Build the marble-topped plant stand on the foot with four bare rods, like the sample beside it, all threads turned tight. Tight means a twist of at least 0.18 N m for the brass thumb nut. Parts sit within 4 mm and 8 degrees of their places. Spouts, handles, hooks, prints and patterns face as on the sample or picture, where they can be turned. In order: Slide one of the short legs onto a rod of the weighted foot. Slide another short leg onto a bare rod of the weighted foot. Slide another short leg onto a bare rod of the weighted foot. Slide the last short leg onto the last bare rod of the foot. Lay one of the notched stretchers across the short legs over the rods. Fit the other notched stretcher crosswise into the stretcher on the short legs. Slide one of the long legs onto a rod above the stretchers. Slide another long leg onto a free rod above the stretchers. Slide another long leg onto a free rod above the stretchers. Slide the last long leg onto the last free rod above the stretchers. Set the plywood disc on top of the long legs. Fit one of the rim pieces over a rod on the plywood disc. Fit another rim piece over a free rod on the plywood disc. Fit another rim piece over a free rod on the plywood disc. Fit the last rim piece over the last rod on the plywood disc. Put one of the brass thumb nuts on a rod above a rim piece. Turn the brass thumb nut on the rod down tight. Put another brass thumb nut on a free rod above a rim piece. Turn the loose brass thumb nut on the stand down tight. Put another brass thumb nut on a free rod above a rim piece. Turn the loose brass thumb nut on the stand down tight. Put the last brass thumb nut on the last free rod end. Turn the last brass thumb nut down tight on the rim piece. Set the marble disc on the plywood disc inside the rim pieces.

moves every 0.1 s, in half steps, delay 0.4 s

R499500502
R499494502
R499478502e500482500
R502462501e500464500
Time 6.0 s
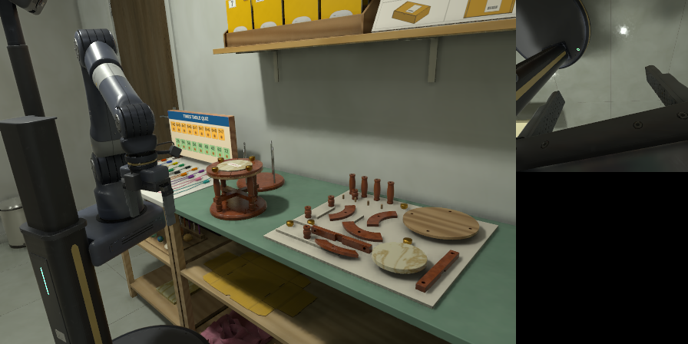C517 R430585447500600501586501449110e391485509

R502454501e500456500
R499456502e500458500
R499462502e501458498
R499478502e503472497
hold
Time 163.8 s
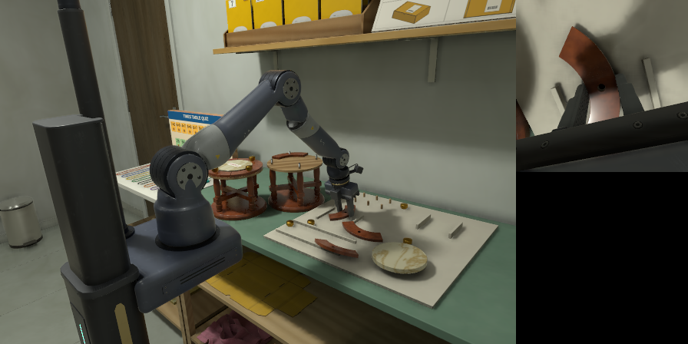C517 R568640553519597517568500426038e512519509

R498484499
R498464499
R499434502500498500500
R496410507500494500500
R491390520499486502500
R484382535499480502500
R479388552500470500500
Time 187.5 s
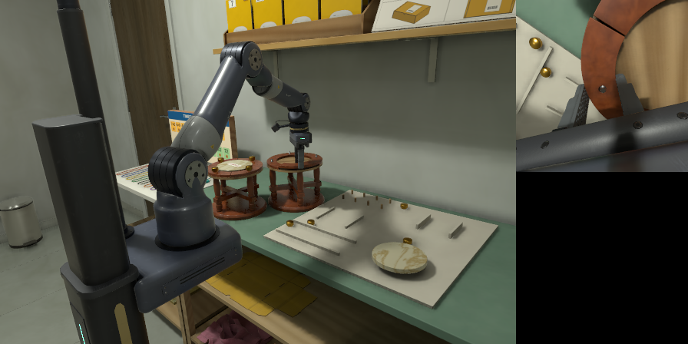C517 R530599574498600499487500599038e487500515

hold
R498500499502500501500
R498502499
R499506497
R499508497
R499506497
hold
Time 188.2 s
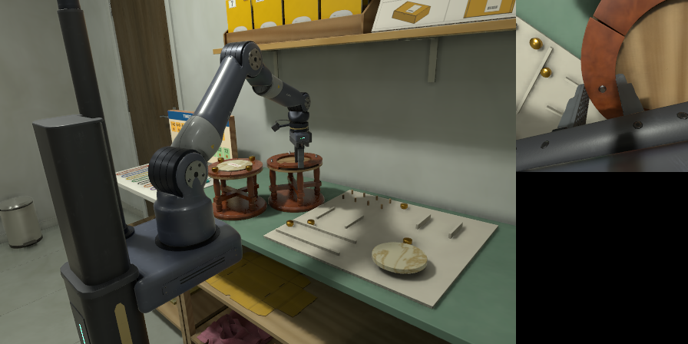C517 R530599575497600500487500599038e487500515

hold
R499498497500502500515
hold
hold
hold
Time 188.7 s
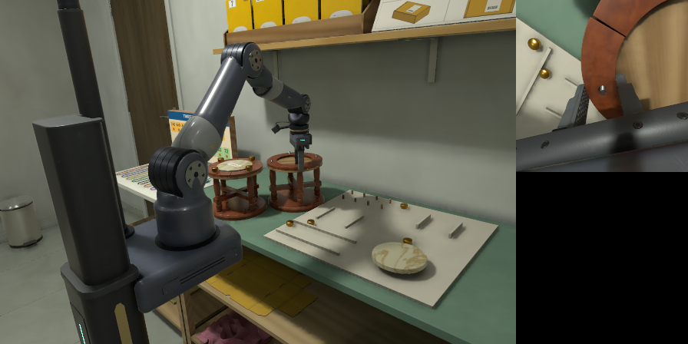C517 R530600575497600500487500599038e488500515

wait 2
R499482497
R503466495
R517460478
R535466456500502500500
R560482428500504500500
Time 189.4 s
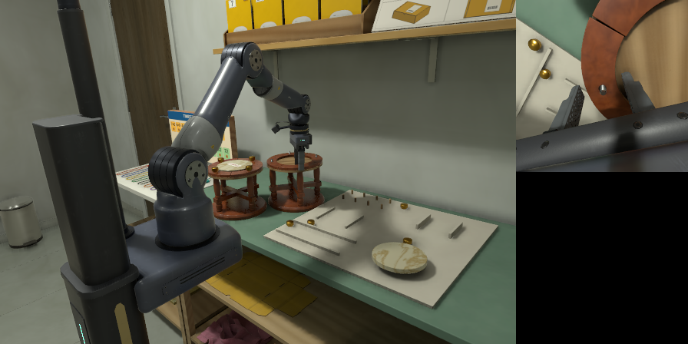C517 R530598575497600500488500599053e487500514

R579500407500504500489
R591516398500506500500
R590526397499506497500
R590536397499506497500
R589538399499506497500
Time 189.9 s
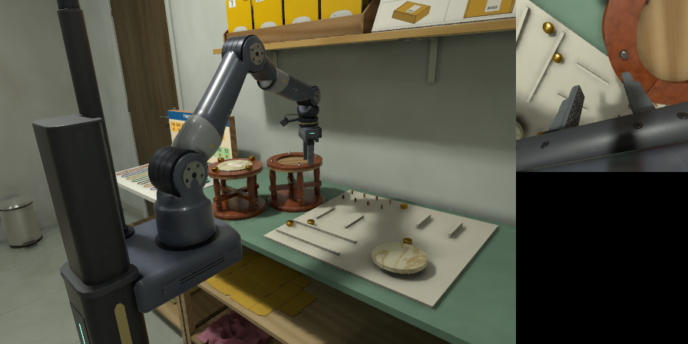C517 R542593561497600500490500599051e492496506

R588542401498506499500
R586544400498506499500
R585548401499506497500
R585550401
R584554403501504498500
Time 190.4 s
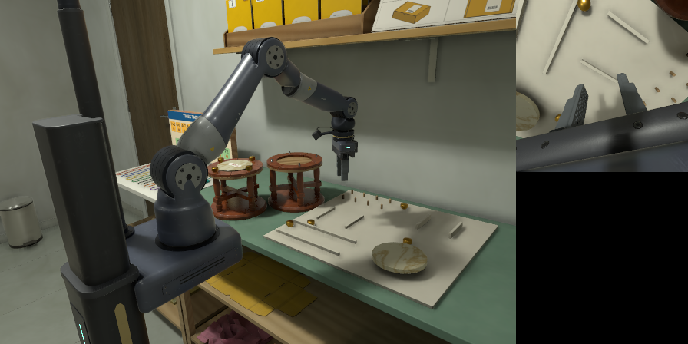C517 R569604531498600500496500600042e506501496

R582556406501506498500
R577560411499506497500
R567556423498504499500
R547546446498504499500
R524534470
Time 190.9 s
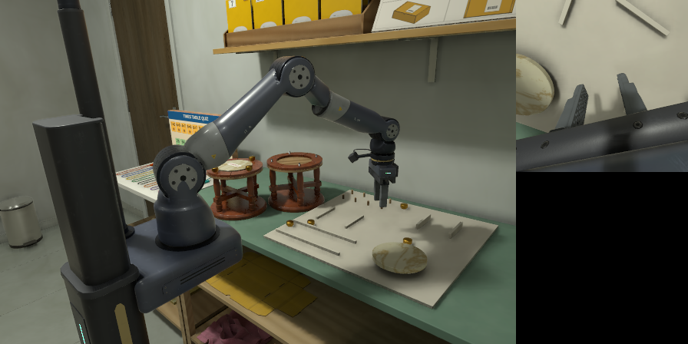C517 R590617508499600500501500600042e522515484

R509516489
R501504498
hold
hold
hold
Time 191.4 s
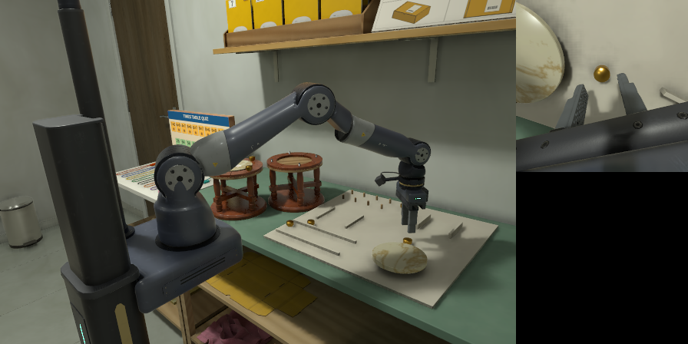C517 R601628495499600500503500600042e530528479

hold
R497496501
R496496502
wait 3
R497514498
R497530498
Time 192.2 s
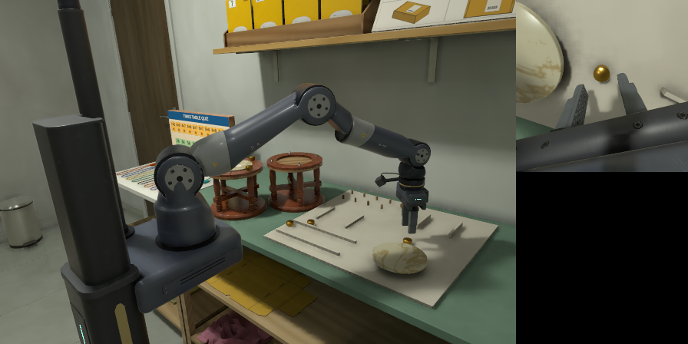C517 R601628496499600499503501600042e530528479

R499540497
R501538498
R498532499
R498524499501500498500
R498512499
hold
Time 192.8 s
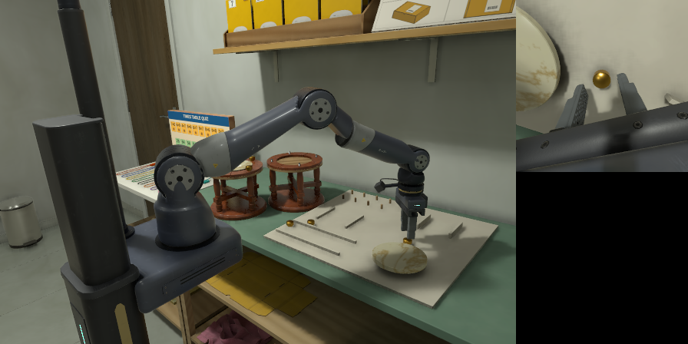C517 R601635495499600499503501600042e531533479

hold
R498498499500500500460
R498500499500500500460
R498498499500500500461
hold
